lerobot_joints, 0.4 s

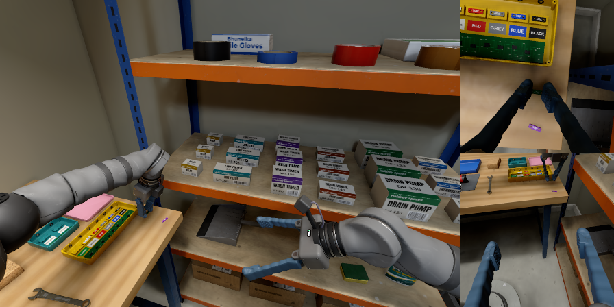R joints 32 63 -41 137 -122 53 -22, 438 -101 152, 39 74 -54, 91 -40 11, 124. L joints 84 22 -96 59 -142 102 74, 703 248 33, 14 30 -94, 91 -42 0, 16. Camera 110 -8 602, 86 -8 -50, -9 -100 0
{"right_j1.pos": 32.0, "right_j2.pos": 63.3, "right_j3.pos": -40.6, "right_j4.pos": 137.5, "right_j5.pos": -122.4, "right_j6.pos": 52.7, "right_j7.pos": -22.4, "right_grip.pos": 100, "left_j1.pos": 83.8, "left_j2.pos": 21.8, "left_j3.pos": -95.6, "left_j4.pos": 59.2, "left_j5.pos": -142.0, "left_j6.pos": 102.5, "left_j7.pos": 73.5, "left_grip.pos": 13}

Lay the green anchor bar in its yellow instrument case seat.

{"right_j1.pos": 32.0, "right_j2.pos": 63.3, "right_j3.pos": -40.6, "right_j4.pos": 137.5, "right_j5.pos": -122.5, "right_j6.pos": 52.7, "right_j7.pos": -22.3, "right_grip.pos": 100, "left_j1.pos": 86.7, "left_j2.pos": 34.5, "left_j3.pos": -95.7, "left_j4.pos": 73.9, "left_j5.pos": -140.9, "left_j6.pos": 105.5, "left_j7.pos": 74.2, "left_grip.pos": 12}
